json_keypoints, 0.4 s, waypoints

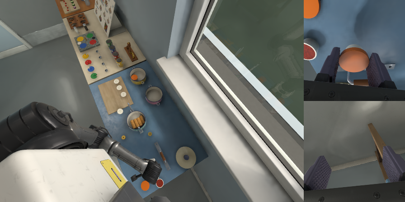R -289 -111 41, 0 0 -100, 42 91 0, 94. L 128 -33 68, 0 0 -100, 51 86 0, 50. Base. Head 46 69. Camera 199 40 877, 25 26 -93, 72 -69 0
{"right": {"points": [-289.1, -110.3, 161.4, -312.9, -162.3, 41.5, -264.7, -59.0, 41.3]}, "left": {"points": [128.3, -33.7, 188.3, 145.8, -3.3, 68.3, 110.1, -63.4, 68.2]}, "base": [0.0, 0.0, 0.000], "head": [0.809, 1.201]}

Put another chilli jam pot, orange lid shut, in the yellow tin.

{"right": {"points": [-289.2, -110.3, 161.3, -313.0, -162.3, 41.4, -264.8, -59.0, 41.2]}, "left": {"points": [93.6, 108.3, 208.8, 112.0, 131.7, 88.7, 74.8, 84.5, 88.9]}, "base": [-0.1, 0.0, 0.000]}
